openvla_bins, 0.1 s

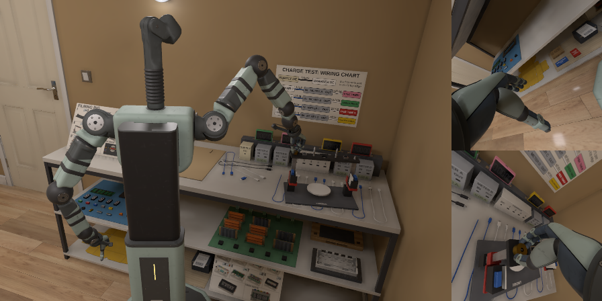R 338 2 1546, -4 91 41, 75 -24 62, 20, tips 13 23 104, 21 55 106, 5 56 105, -8 36 47. L -586 490 1553, -2 91 41, 4 41 -91, 81, tips 13 10 103, 18 -89 104, 3 -90 105, -11 -90 102. Base. Camera 1620, 3 -92 -40

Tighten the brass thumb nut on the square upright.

128 128 129 127 167 146 15 127 130 127 128 128 128 128 128 128 128 128 128 128 128 128 128 128 128 255 128 128 128 128 128 128 128 128 128 128 128 128 128 128 128
